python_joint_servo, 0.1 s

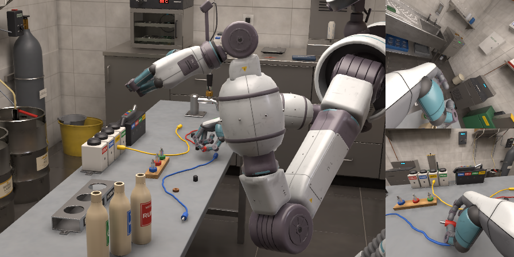R joints 43 49 -28 109 50 -49 51, 713 -214 836, 6 56 -83, 100 -10 1, 2, tips 24 42 134, 30 72 137, 9 56 78. L joints 35 48 57 131 44 -108 99, 478 661 1304, 90 -20 -39, -10 -96 27, 20, tips 24 -30 133, 25 -87 135, 9 -54 93. Torso joints 464. Base. Camera -229 1807 1586, 42 -86 -28, -89 -45 1
right.servo_j([0.747, 0.850, -0.490, 1.901, 0.867, -0.858, 0.888])
right.gripper.move(0.002)
right.move_thumb(0.024, 0.042, 0.134)
right.move_index(0.030, 0.072, 0.137)
right.move_middle(0.009, 0.056, 0.078)
left.servo_j([0.618, 0.838, 0.989, 2.289, 0.767, -1.883, 1.732])
left.gripper.move(0.020)
left.move_thumb(0.024, -0.030, 0.133)
left.move_index(0.025, -0.087, 0.135)
left.move_middle(0.009, -0.054, 0.093)
torso.move(0.464)
base.move(0.000, 0.000, 0.000)

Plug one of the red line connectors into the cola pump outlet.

right.servo_j([0.760, 0.859, -0.482, 1.919, 0.879, -0.880, 0.897])
right.gripper.move(0.000)
right.move_thumb(0.025, 0.055, 0.128)
right.move_index(0.029, 0.058, 0.129)
right.move_middle(0.009, 0.056, 0.077)
left.servo_j([0.618, 0.838, 0.988, 2.289, 0.766, -1.883, 1.732])
left.move_middle(0.008, -0.054, 0.094)
